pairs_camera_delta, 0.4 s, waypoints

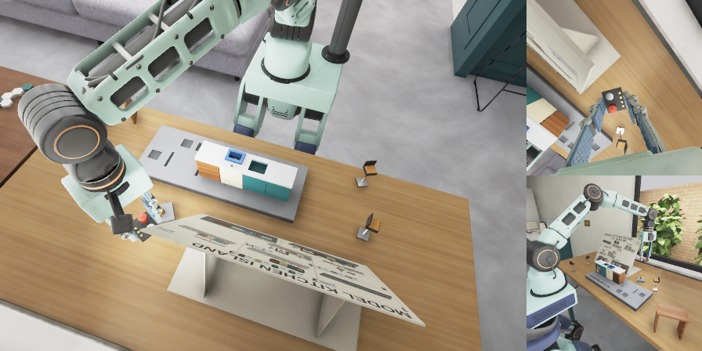R -235 92 551, -6 53 85, -70 58 -41, 41. Base. Camera 679, 6 -53 -85

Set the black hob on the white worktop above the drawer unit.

position x=+29 y=-45 z=+20 rotation rx=-1.4 ry=+17.0 rz=+27.3 grip=-5 | base forward=+0 left=+0 turn_left=+0.0
